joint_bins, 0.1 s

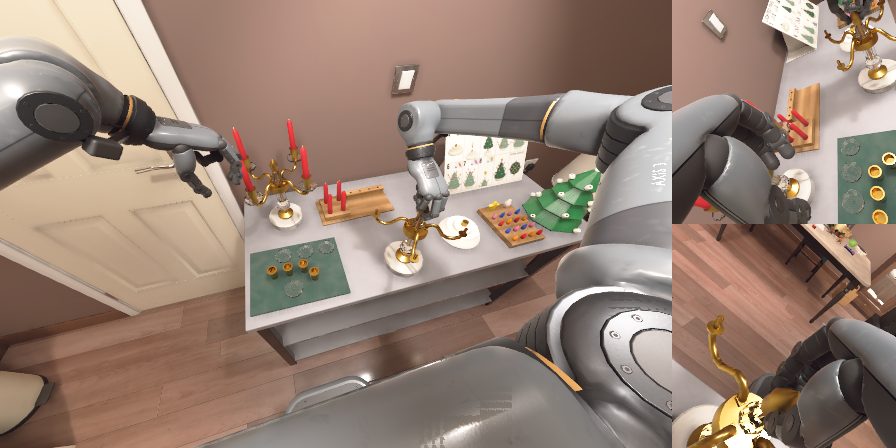R joints 87 78 -102 82 -64 107 12, 455 -356 261, -1 0 -100, -100 -6 1, 16, tips 16 30 123, 25 63 124, 6 62 123, -13 42 57. L joints 62 75 -38 125 99 -67 4, 510 103 410, 2 -1 -100, -48 88 -2, 39, tips 17 -19 124, 26 -75 125, 6 -75 125, -13 -40 67. Torso joints 719. Base. Head -16 50. Camera 125 -20 689, 62 -18 -77, -27 -96 0

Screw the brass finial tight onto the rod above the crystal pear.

122 134 130 126 146 118 156 5 128 128 128 128 128 128 128 128 128 128 128 128 128 128 128 128 128 128 128 105 128 128 128 128 128 128 128 128 128 128 128 128 128 128 128 128 128 128
